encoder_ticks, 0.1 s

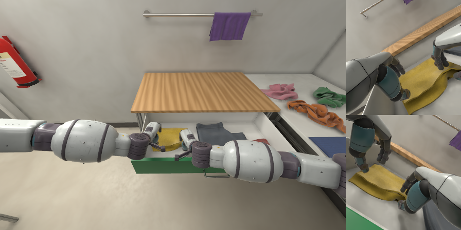R joints 86 46 -90 120 -1 -65 89, 679 -60 46, 31 11 -94, 94 10 32, 29, tips 21 33 153, 30 82 155, 6 82 154. L joints 110 46 -114 121 2 -64 107, 703 91 82, 33 -10 -94, -94 6 -34, 55, tips 21 -21 153, 30 -96 154, 6 -96 155. Torso joints 381. Base. Head 0 42. Camera 237 0 671, 74 0 -67, 0 -100 0
3024,2571,1025,3409,2038,1306,3064,29,21,33,153,30,82,155,6,82,154,3304,2570,745,3419,2075,1316,3260,55,21,-21,153,30,-96,154,6,-96,155,381,0,0,2048,2049,2525

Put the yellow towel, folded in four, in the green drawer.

3027,2572,1026,3411,2046,1305,3061,41,21,26,153,30,91,155,6,90,154,3304,2569,746,3420,2081,1316,3258,63,21,-15,153,30,-101,154,6,-101,155,381,0,0,2048,2049,2523
